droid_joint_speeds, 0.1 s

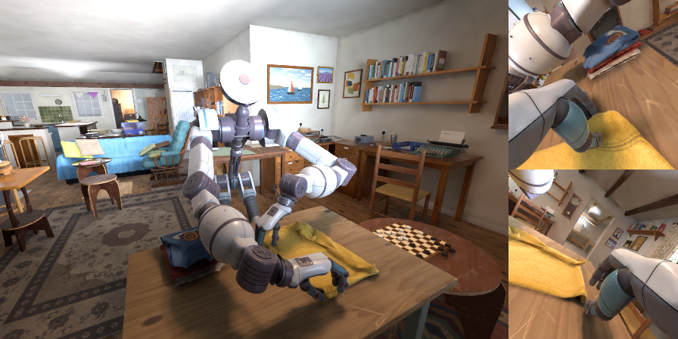R joints 95 11 -50 33 116 -71 -87, 948 20 805, 4 51 -86, 7 85 52, 35, tips 21 30 153, 30 86 154, 6 86 155. L joints 90 33 -70 106 66 -61 0, 676 -56 790, -1 1 -100, -40 92 1, 43, tips 21 -27 153, 30 -90 155, 6 -90 155. Torso joints 378. Base. Camera 1388 -336 1308, -92 30 -27, 31 95 -2

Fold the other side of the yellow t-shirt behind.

[-0.08, 0.07, 0.00, 0.19, -0.02, 0.05, 0.06, 0.71, 0.000, 0.000, 0.000, 0.000, 0.000, 0.000, 0.000, 0.000, 0.000, 0.00, 0.00, 0.00, 0.00, 0.00, 0.00, 0.00, 0.64, 0.000, 0.000, 0.000, 0.000, 0.000, 0.000, 0.000, 0.000, 0.000, 0.000, 0.000, 0.000, 0.00]
